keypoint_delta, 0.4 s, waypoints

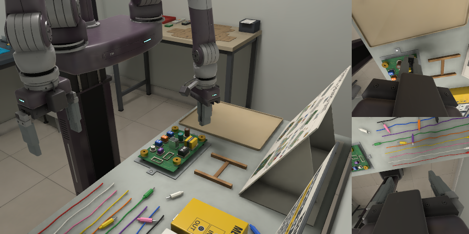R -264 362 559, 0 100 1, -57 1 -82, 94. L 82 517 887, 1 100 0, 53 0 -85, 13. Base. Camera 606, -1 50 87, 100 2 0

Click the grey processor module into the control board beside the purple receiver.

R500500500 L403499408495500516498499485 B500500500
